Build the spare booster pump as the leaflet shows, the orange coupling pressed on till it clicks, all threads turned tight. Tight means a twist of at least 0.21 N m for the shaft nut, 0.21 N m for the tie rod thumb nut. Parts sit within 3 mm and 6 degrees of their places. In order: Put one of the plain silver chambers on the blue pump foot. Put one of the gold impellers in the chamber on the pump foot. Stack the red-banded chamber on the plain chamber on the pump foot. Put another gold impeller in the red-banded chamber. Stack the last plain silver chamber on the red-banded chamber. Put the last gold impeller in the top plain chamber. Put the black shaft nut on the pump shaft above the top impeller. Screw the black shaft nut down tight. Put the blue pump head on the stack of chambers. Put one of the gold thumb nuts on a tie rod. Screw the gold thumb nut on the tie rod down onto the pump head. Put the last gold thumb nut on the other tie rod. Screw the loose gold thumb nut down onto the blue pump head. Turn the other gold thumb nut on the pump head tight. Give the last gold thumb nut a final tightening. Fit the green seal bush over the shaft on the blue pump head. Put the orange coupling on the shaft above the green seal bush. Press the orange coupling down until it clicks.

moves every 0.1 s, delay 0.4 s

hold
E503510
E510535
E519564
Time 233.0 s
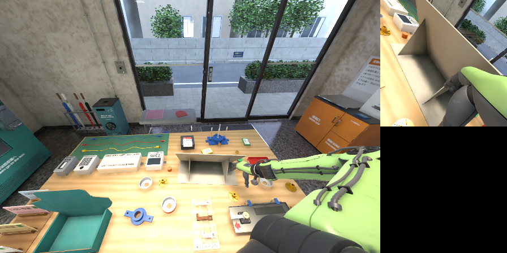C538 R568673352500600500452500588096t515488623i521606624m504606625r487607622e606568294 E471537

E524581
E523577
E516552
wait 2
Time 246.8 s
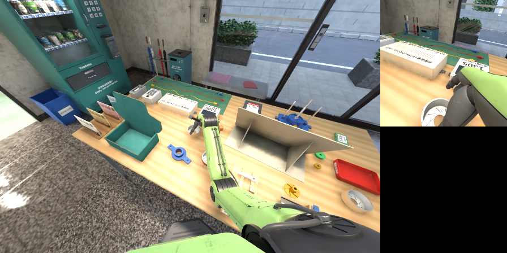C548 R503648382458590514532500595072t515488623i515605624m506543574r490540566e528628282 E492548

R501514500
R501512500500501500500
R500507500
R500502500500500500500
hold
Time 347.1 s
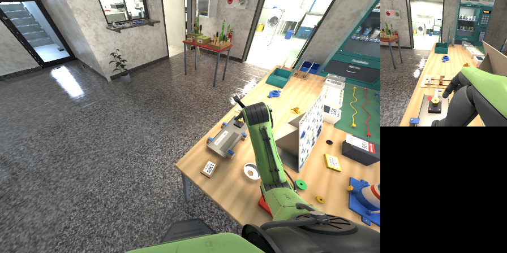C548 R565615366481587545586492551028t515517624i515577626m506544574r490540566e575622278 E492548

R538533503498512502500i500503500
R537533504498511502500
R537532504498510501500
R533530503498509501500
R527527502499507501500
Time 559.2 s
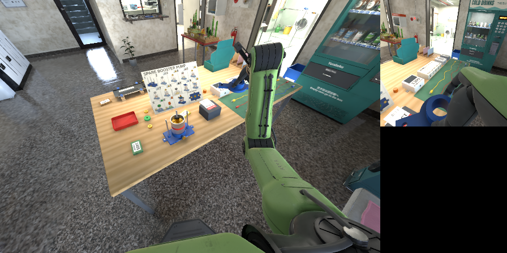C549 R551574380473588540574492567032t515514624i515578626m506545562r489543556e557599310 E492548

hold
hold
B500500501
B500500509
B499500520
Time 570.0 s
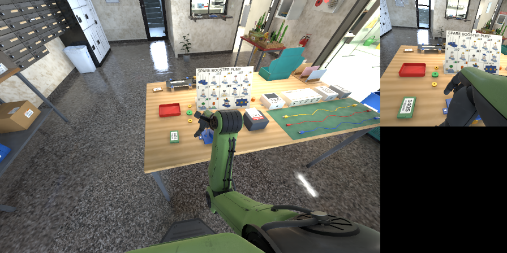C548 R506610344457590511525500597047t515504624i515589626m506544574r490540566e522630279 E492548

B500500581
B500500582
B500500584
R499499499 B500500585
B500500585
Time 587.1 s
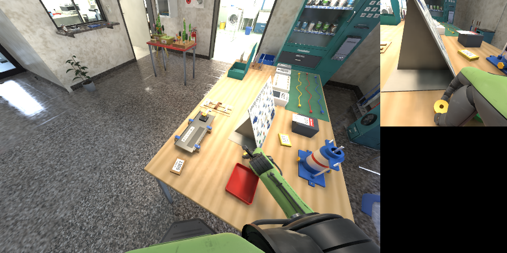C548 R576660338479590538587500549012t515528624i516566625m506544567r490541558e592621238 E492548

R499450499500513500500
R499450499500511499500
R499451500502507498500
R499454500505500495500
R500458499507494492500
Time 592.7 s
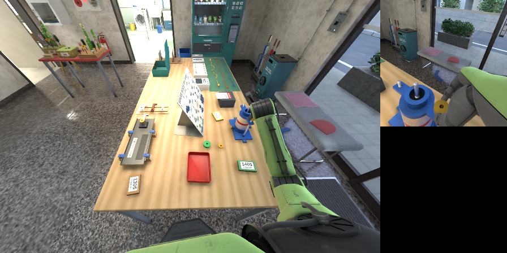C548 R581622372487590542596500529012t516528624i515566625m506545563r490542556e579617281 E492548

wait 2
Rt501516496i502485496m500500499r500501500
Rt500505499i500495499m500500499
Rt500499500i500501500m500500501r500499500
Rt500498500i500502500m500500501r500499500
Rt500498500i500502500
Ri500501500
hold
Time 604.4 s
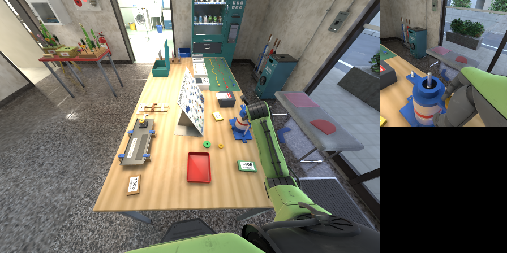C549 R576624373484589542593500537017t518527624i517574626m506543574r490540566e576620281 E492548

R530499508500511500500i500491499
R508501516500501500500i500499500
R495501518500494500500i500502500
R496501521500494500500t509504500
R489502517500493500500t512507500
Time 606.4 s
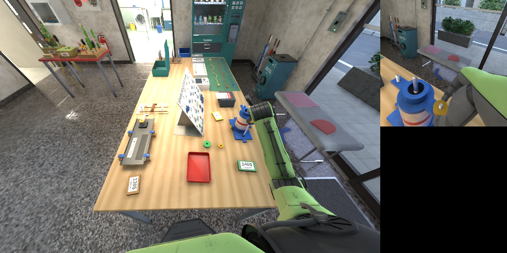C549 R581625371487590541595501530017t515524624i515568625m506543574r490540566e579618280 E492548

R494500515501494500500
R484500509501493500500
R479500498500493500500
R491500489500498500500
R506500485500505500500
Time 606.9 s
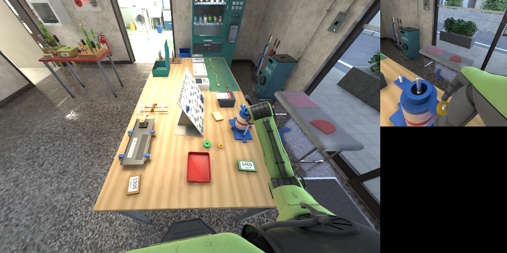C548 R580625375485590541594500534018t515524624i515570626m506543574r490540566e577618282 E492548

R509500481500506500500
R508500477499506500500
R523499485499511500500i499488498
R536499501500515500500i500485498
R522500513500507500500i500495499
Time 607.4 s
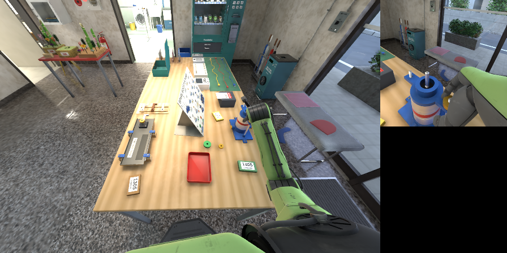C549 R577625370485589542594499535023t515524624i516580627m506543574r490540566e578620278 E492548

R499501517500497500500i500501500
R494500520500494500500
R498502521500495500500t511506501
R494502512500495499500t514511500
R488501499501495499500t512515499
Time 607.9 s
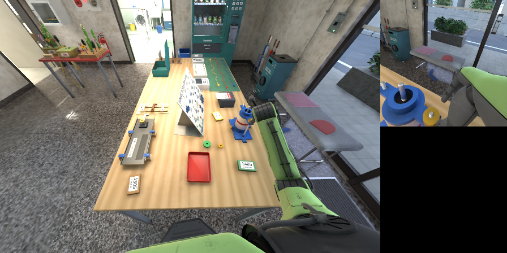C548 R585625372489590543597500525022t506518624i515568625m506543574r490540566e581617281 E492548

R491500488501499500500t505509499
R498499485500502500500t498500500
R501499491500502500500t495497500
Rt495497500
hold
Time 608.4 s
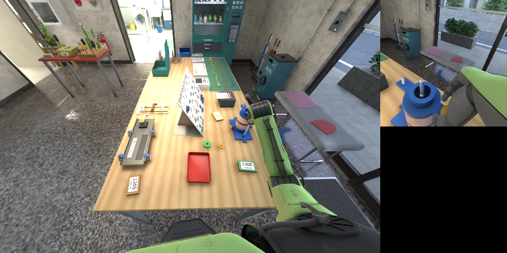C549 R581625374486590542595500532015t520527624i515570625m506543574r490540566e578618281 E492548

hold
Rt500494500i500505500
Rt500493500i500507500
hold
hold
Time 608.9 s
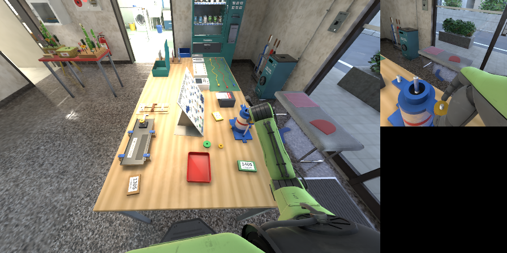C548 R581625372487590542595500530018t515524624i515570625m506543574r490540566e579618280 E492548

R500498500
R499489500500501500500
R497480499
R486479494500498500500
R474483488500494500500
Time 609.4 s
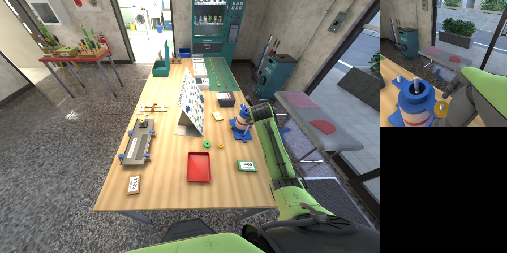C548 R581625372487590542595500530028t515517624i515577625m506543574r490540566e579618280 E492548

R464492483499489500500
R458503481498485499500
R459516483498483499500
R463527485497482499500
R468536488496482498500
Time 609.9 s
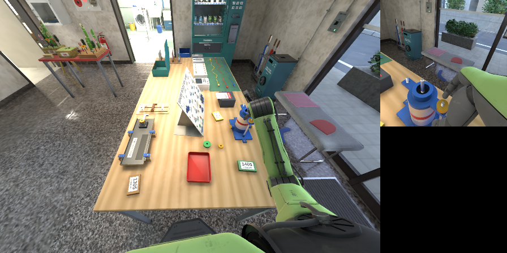C548 R571616367483590541592500538028t515517624i515577625m506543574r490540566e576619282 E492548

R473542490496483498500
R476546491496483497500
R477546491497484497500
R479541492497486498500
R483536494498488498500
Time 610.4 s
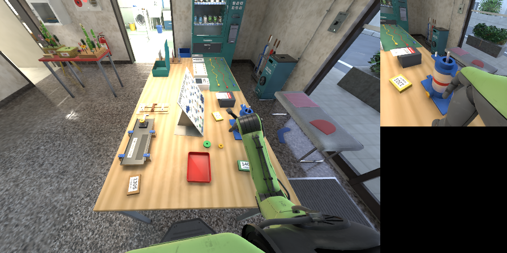C548 R552632358476593528575500566028t515517624i515577625m506543574r490540566e566630270 E492548

R490529496499492498500
R496522498500496499500
R499512500
R499503500500500500500
hold
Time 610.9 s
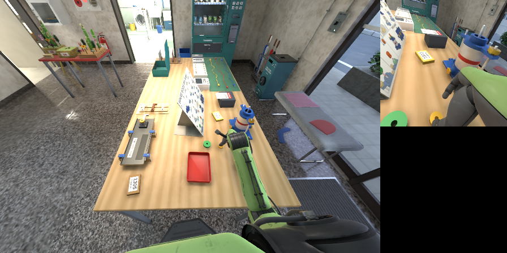C548 R543653354475595518557500582028t515517624i515577625m506543574r490540566e559636258 E492548

hold
R501505500500500500500
R501510500
R501512500500499500500
R500510500
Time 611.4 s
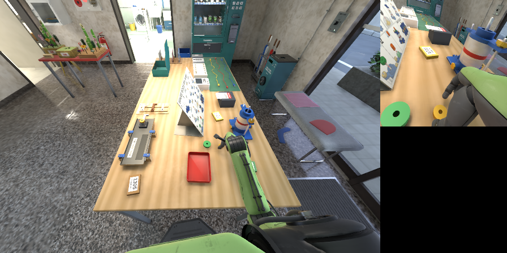C548 R543657354474595517556500583028t515517624i515577625m506543574r490540566e559636257 E492548

R500506500
hold
hold
hold
Rt500505500i500496500
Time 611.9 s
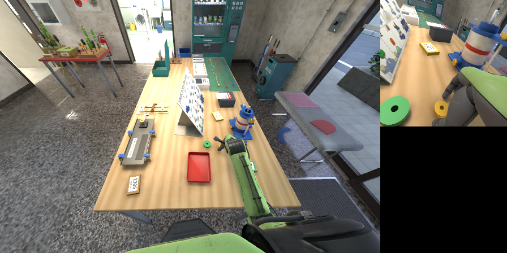C548 R543661354474595517555500584028t515517624i515577625m506543574r490540566e558636255 E492548

hold
Rt500505500i500496500
Rt500504500i500496500
hold
Rt500503500i500497500
Rt500503500i500497500
Ri499497500
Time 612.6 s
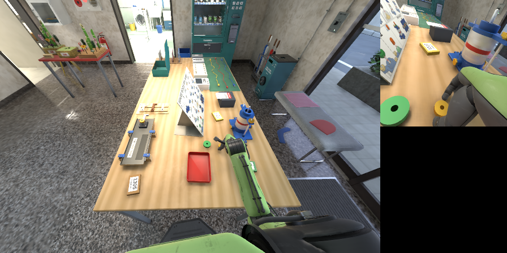C548 R543661354474595517555500583019t515523624i515571625m506543574r490540566e558636255 E492548

Rt499503500i499497500
Rt500504500i500496500
Rt500502500i501498500
Rt501510498i502490498m500500498r500500498
Rt502517495i503482495m500500497r500500497
Rt502520493i502480493m500500497
Rt502521493i502479493m500500497r500500497
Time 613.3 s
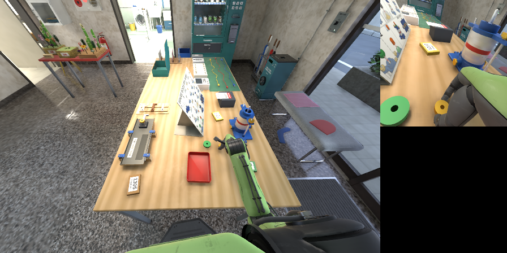C548 R543661354474595517555500583014t515526624i515568626m506543574r490540566e558636255 E492548

Rm500500497r500500497
Rm500500497
Rm500500497r500500497
R500500500
R500494500m500500497r500501497
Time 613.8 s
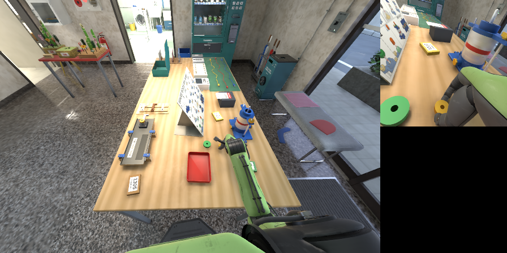C548 R543661354474595517555500583012t515528624i515566625m507544569r490541562e558636255 E492548

R500483500500502500500
R503472505500504500500m500500497r500501498
R509466512500506500500
R513461519500508500500
R516459523500509500500m500501499r500501499
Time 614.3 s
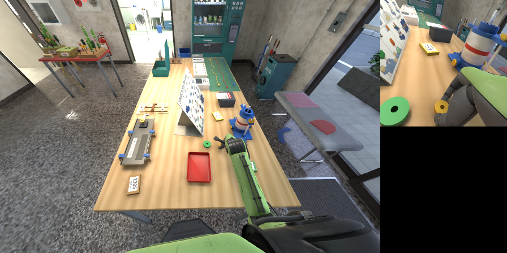C548 R543658354474595517556500583012t515528624i515566625m507544565r490541558e559636256 E492548

R518457525500510500500
R519457526500510500500
R520457526500509500500
R521459527500508500500
R523463530500507499500
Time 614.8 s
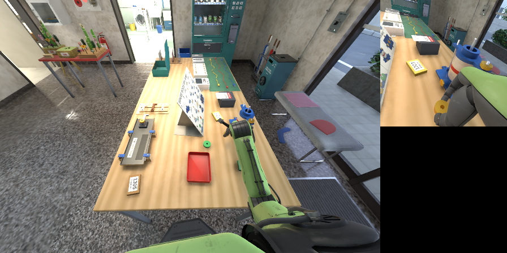C548 R550637365477595521568500573012t515528624i515566625m507544563r490543556e561630274 E492548

R525469534500506499500
R528479537500505500500
R531490540500504500500
R532498542
R531502541501501499500
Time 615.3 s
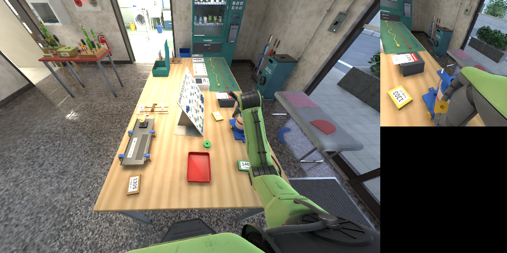C548 R562616381480595524578501563012t515528624i515566625m507545563r490543556e564615295 E492548

R526505533
R518509522
R510509511501499499500
hold
hold
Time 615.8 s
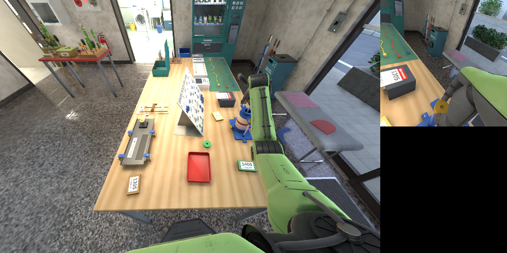C549 R578615403481595524580501560012t515528624i515566625m507545563r490543556e564599308 E492548

hold
R500500500
R500501500
R499504501
R499508501
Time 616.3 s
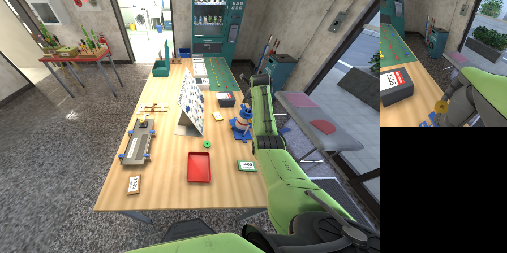C548 R581617406481595525580500560012t515528624i515566625m507545563r490543556e565598309 E492548

R499509501
R499508500
R499507500
R500507500
R500507500
R500507500500500500500
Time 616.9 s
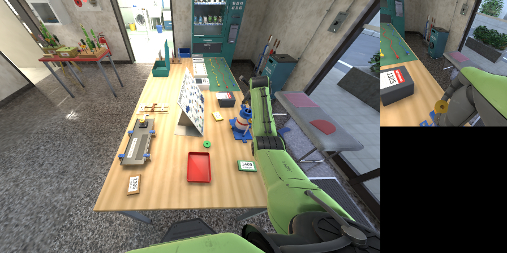C548 R580620406481595525580500560012t515528624i515566625m507545563r490543556e564599308 E492548

R500505500
hold
hold
Rt501511497i502490497
Rt500501500i500500501
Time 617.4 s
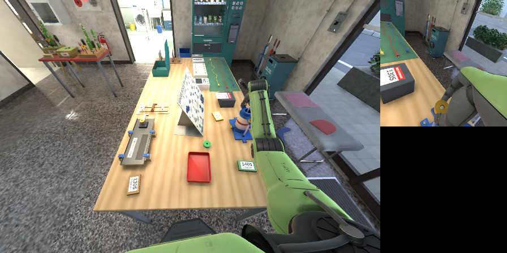C548 R580624406481595524580500561012t515528624i515566625m507545563r490543556e564600308 E492548

Rt500499500i500502500
Rt500498500i500503500
Rt500498500
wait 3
R497499504500499500500
R493499510500497500500m500500502r500499502
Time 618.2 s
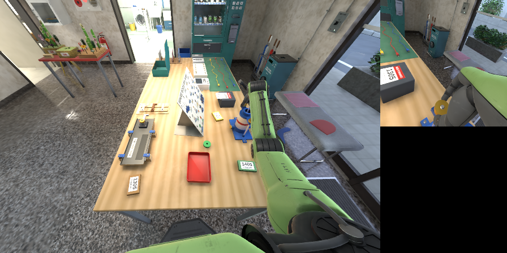C548 R580624406481595524580500561018t515524624i515570625m507545563r490543556e564600308 E492548

R487499507500496500500t500499500m500499504r500499504
R480500495500496500500m500499507r500498506
R486500488500499500500m500499507r500499506
R504499488501503500500m500500506r500499505
R514500487500506500500
R515500481499507500500
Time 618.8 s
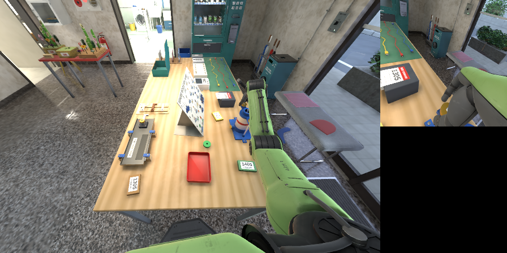C549 R576624408480595523577500564018t515524624i515570625m507544566r490542559e562600308 E492548

R521500486499507500500i498491499
R534499505499506500500i499485498
R527499518500502500500
R503501517500497500500i500499500m500500501r500500501
R488501514500495500500i500502501
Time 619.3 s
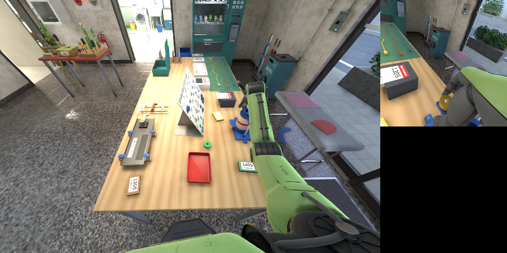C549 R579624402481595525581500559023t515523624i515580626m507544573r490540565e565604304 E492548

R489501517501494500500t509505501
R481502511501494500500t515507501i500501500
R466502494501495500500t519514501
R474503482500499500500t512513499
R498500482501503500500t500502500
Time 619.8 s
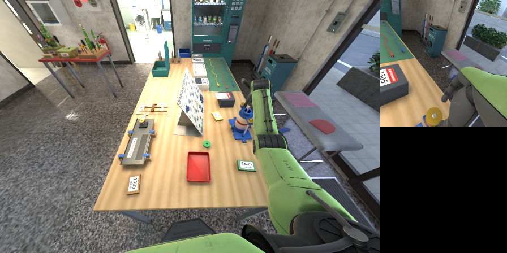C548 R584624410481595524580501561025t503516623i515569625m507543573r490540566e563595313 E492548

R513497484501506500500t496498500
R515500481499507500500t495497500
R522500487499507500500i498491499
R534499505499506500500i499486498
R527498518500502500500i499493499
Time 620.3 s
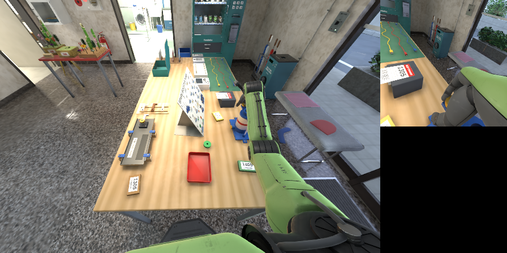C549 R576624405480595525578499563018t519526624i517575626m507544574r490540566e564603306 E492548

R502501517500497500500i500499500
R487501514500495500500i500502501
R487501517501494500500t509503500
R479502511501494500500t515503501i500501500
R463503495501495500500t522507502
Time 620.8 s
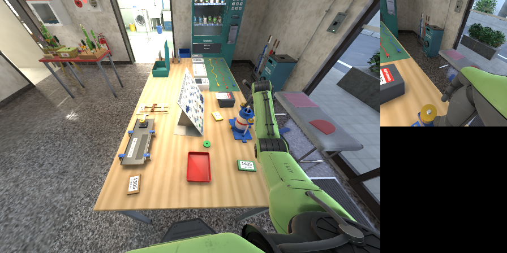C548 R587624407482595525582500557020t510520624i515568625m507544574r490540566e566597309 E492548

R470504484t522512501
R497502483500503500500t503503500
R515498484500506501500t496500500
R516499481499507500500t494498500
R523499486499507500500t496499500i497494499
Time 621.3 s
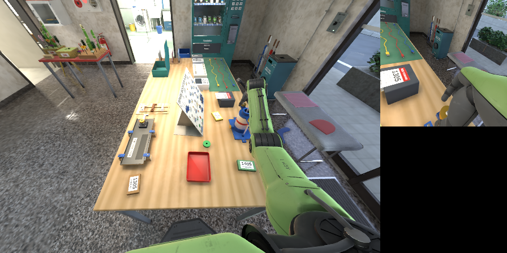C549 R575625407480595523576500565019t518523624i515570625m507544574r490540566e562602307 E492548

R535499503500506500500t498499500i498486498
R528499517
R503501517500498500500i500499500
R486501515500494500500
R486501517500493500500t508502500
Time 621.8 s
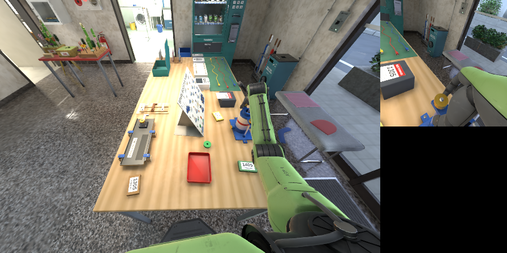C548 R582625402482595526582500557019t516524624i515572626m507544574r490540566e566601306 E492548

R478502511500494500500t515501501i500501500
R461503494501495500500t521503502
R465503485t525508502
R495502484500503500500t507504500
R515498484500507501500t498500500
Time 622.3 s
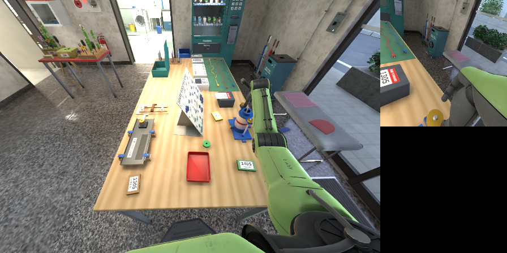C548 R583624411481595523578500563021t497520622i515570625m507544574r490540566e562595313 E492548

R517500481500507501500t495499500
R523501486499507500500i498494499
R534500504499506500500i499487498
R527498517500502500500i499493499
R502500516500497500500i499499500
